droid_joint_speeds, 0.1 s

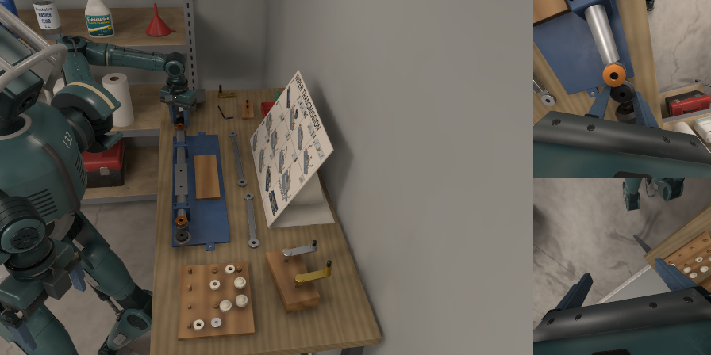R joints 114 63 -81 119 -64 111 -118, 339 -261 257, -1 0 -100, 0 100 0, 110. L joints 82 141 -92 117 93 -82 66, 86 576 62, 0 -1 -100, -100 0 0, 40. Torso joints 368. Base. Camera 795 -545 928, -25 72 -65, 93 36 4

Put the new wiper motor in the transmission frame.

[0.00, -0.02, 0.00, 0.00, 0.00, 0.00, 0.02, 0.00, -0.08, 0.01, 0.28, -0.21, 0.19, -0.19, 0.06, 0.37, 0.000, 0.000, 0.000, 0.00]
